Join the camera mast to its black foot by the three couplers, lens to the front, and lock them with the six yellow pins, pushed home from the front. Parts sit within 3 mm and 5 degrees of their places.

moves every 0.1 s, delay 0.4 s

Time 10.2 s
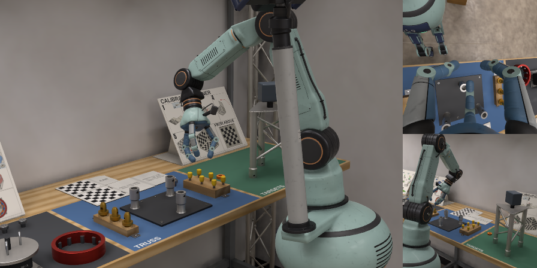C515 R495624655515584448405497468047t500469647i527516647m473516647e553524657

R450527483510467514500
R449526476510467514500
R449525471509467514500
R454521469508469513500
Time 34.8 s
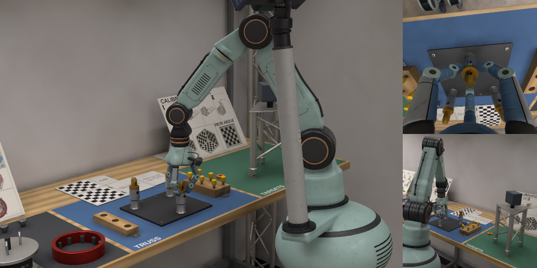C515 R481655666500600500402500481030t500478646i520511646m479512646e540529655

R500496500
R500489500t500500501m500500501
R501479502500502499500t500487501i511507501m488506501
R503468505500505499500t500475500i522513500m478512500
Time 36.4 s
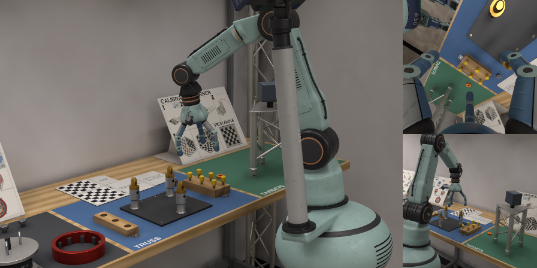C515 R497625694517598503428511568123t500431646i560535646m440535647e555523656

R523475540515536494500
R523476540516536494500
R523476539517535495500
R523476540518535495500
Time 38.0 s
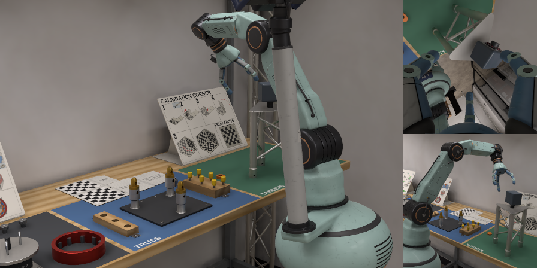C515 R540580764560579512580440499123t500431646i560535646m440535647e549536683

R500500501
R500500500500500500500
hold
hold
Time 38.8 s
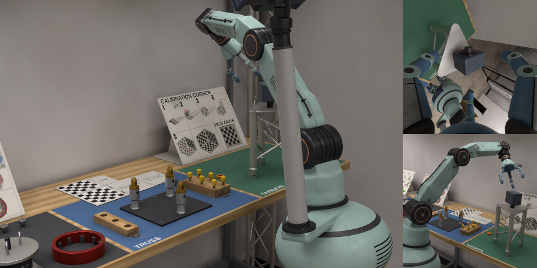C515 R546574774565574514573442464123t500431646i560535646m440535647e548541691

R519523505500499500500
R518522505
R515519504
R514516503
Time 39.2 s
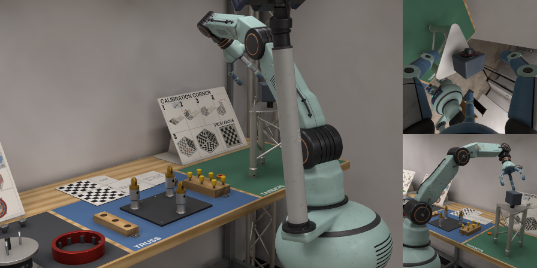C515 R549578775566574514573442465123t500431646i560535646m440535647e549540690

R513514502
R511513502
R508509502
R505505501
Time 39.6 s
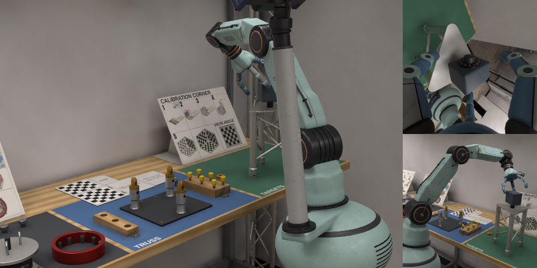C515 R557587777566574514573442465123t500431646i560535646m440535647e553538689

R502503500
R500501500
hold
Rt500508500i495497500m505497500
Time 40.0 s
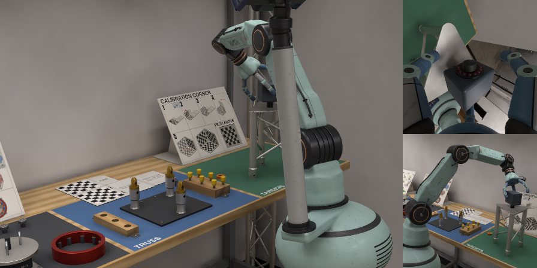C515 R561592778566574514573442465123t500431646i560535646m440535647e554537689

Rt500514500i489494500m510494500
Ri489494500m510494500
Ri489494500m510494500
Rt500503500i489494500m499501500
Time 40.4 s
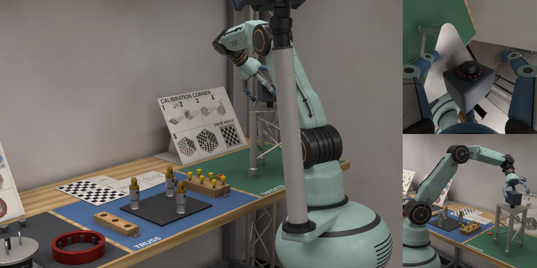C515 R562593778565574515574442465123t500431646i560535646m440535647e555537689

Rt500503500i489494500
Rt500505500i490494500
Rt500507500i490494500
Rt500508500i490494500
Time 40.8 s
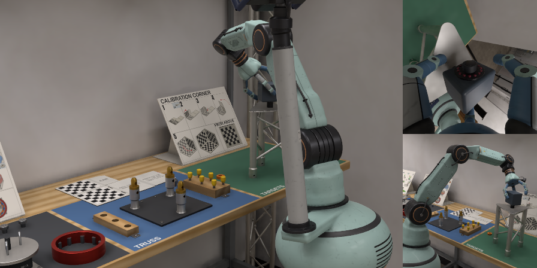C515 R562593778565574515574442465100t500444646i549528646m446531646e555537689

Rt500510500i490494500
Rt500511500i490494500
Rt500511500i490494500
Rt500511500i490494500
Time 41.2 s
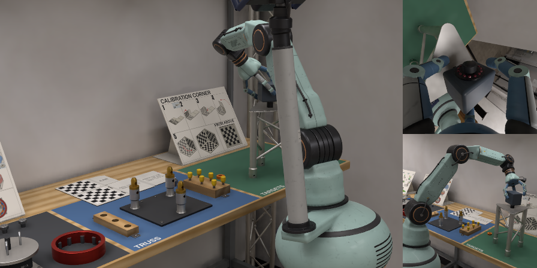C515 R562593778565574515574442465087t500450646i535521647m445532646e555537689

Rt500511500i490494500
Rt500511500i495497500
Rt500511500
Rt500511500i500500499
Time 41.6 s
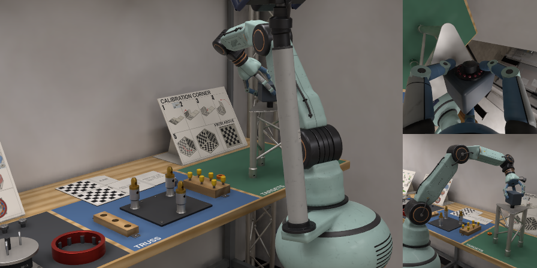C515 R562593778565574515574442465072t500462646i525515647m445532646e555537689

Rt500503499i490494496m510494501
Rt500510493i478487487m525486499
Rt500519488i468481477m538478494
Rt500522488i467481476m539478493
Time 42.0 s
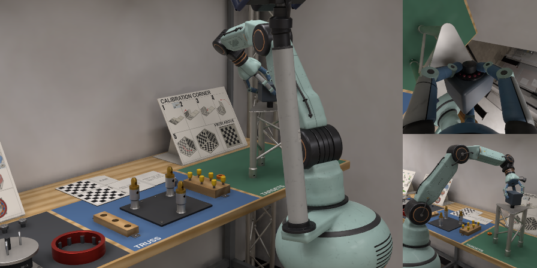C515 R562593778565574515574442465057t500476646i519511647m445532646e555537689

Ri468483477m538480493
Rt500521489
hold
hold
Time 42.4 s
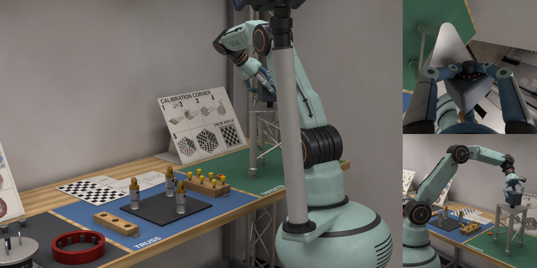C515 R563593778566574514573442465052t500478645i517509646m447529647e555537689

R499498500
R499495500
R499489500
R499481500
R500471499i469485478m538484493
R499461498i470484479m540487493
R499457498
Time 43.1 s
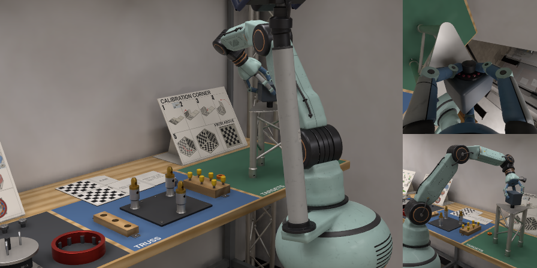C515 R562593778566574514573442465052t500477645i517508646m448529647e555537689

R499458499
R499461499
R499463499
R500468499
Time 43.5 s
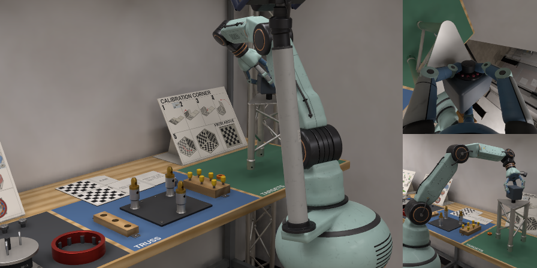C515 R562583778565574515574442465052t500476645i516508646m446526647e555537688

R500475499
R500483499
R500489499i470484479m539487493
hold
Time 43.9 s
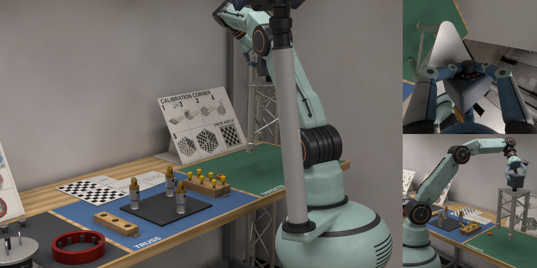C515 R562566778565574515574443465052t500476645i516508646m447527647e555538690

hold
hold
hold
hold
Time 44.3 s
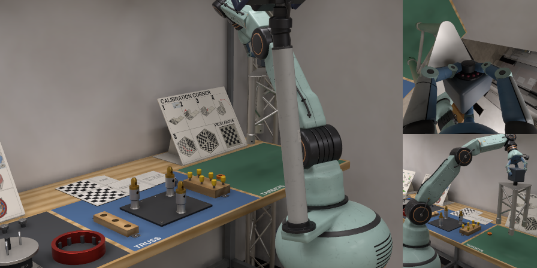C515 R562559778565574515574442465052t500476645i516508646m447527647e554540693

R498497497499499500500
R496497495499496500500
R493496491499493500500
R491496487499490500500
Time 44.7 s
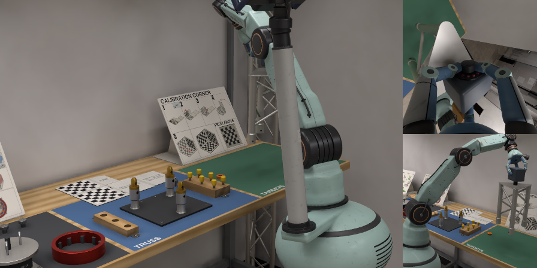C515 R562559778565574515574442465052t500476645i517507646m447528647e554540693

R488497483499486500500
R485498480500482500500
R481497477500478500500
R479496474499475500500
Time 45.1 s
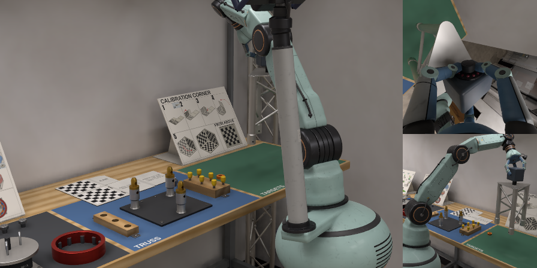C515 R560559776564574520576442471052t500476645i517507646m447528647e554537689

R477496470499472500500
R476497468499470500500
R476497468498469500500
R475497469498468500500
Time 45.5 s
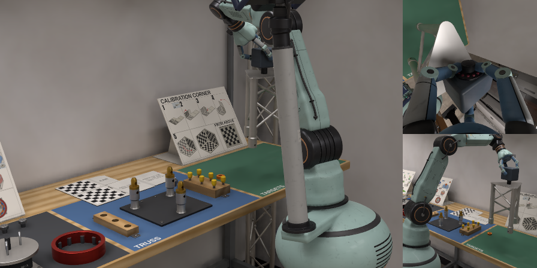C515 R554559770558574535581442490052t500476645i517507646m447528647e559527672

R475496469499469500500i471484479m539487493
R475496469499469500500
R476496470499469500500
R475496470499468500500
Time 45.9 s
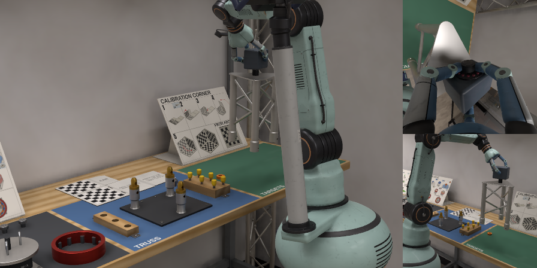C515 R542559756533574559575441531052t500476645i517507646m448528647e569519650

R475496470499468500500
R475497471499468500500
R475497471499469499500m537485493
R475496472499469499500
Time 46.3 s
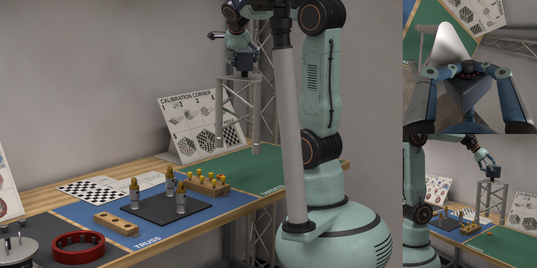C515 R530559743503574568553441561052t500476645i517507646m448529647e581518635

R475497472499468500500
R475497472500468500500
R475497472500468500500
R475496473500468500500i470485480
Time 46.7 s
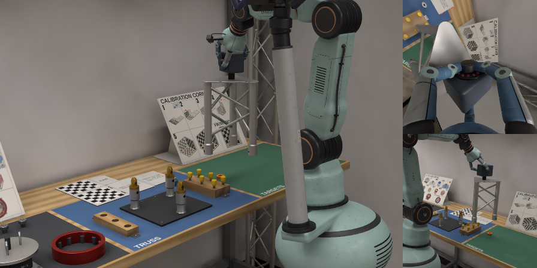C515 R518559730472574561518442579052t500476645i517507646m449529647e589519625

R474497474500468500500
R474497473500467500500
R474497473501467500500
R473497473501468500500
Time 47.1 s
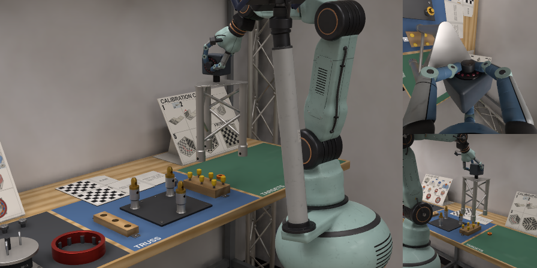C515 R508560719450574544484442580052t500476645i517507646m448528647e590520621

R473497474500468501500
R474497474500468501500
R474497475500469501500
R474497475500470501500i470486480m536485493
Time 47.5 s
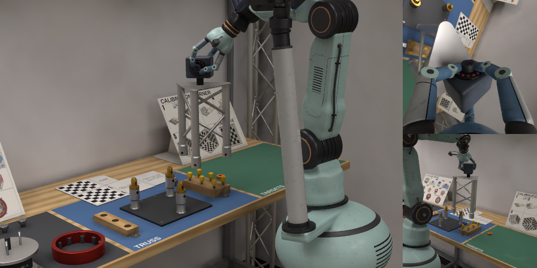C515 R494560705435574513445441560052t500476645i517507646m448528647e587519625

R476497477500472501500
R479497480501475501500
R482497483501479501500
R485497485500482501500
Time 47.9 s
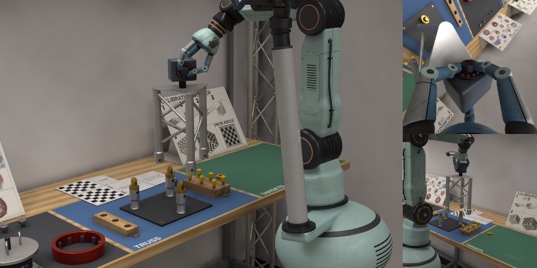C515 R483561693436574482424441529052t500476645i517507646m448528647e581518636

R489497489500486501500
R491497492500489501500
R495497494500493501500t501522489i470485480
R497497496501495501500
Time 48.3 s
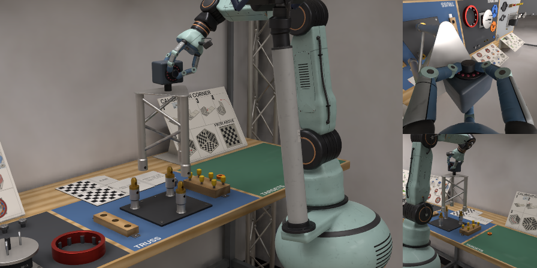C515 R474561683446574461419441501052t500476645i517507646m448528647e572518646

hold
hold
hold
hold
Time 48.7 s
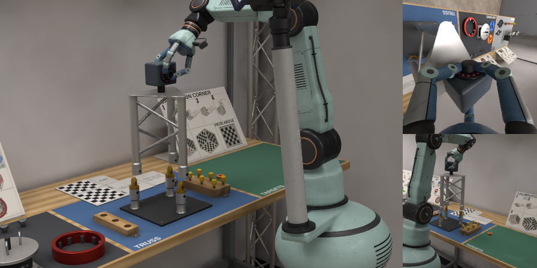C515 R470561679452574453420441489052t500476645i517507646m448528647e566520651

hold
hold
hold
hold
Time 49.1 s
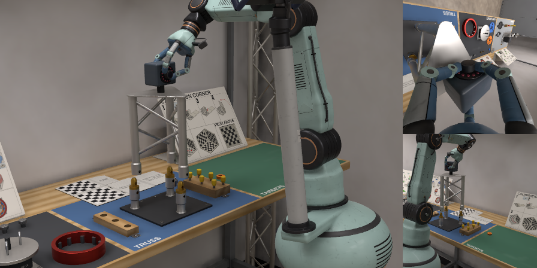C515 R470561679452574453420441488052t500476645i517507646m448528647e566520652

hold
R502497500
hold
Rt501521490m535486493
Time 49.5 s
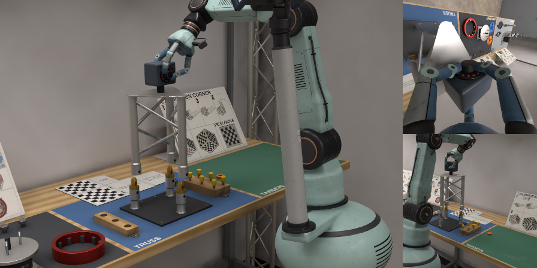C515 R470561679452574453420441488052t500476645i517507646m448528647e566520652

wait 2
R501497500
R500497500
R499499499501501501500
R498500499
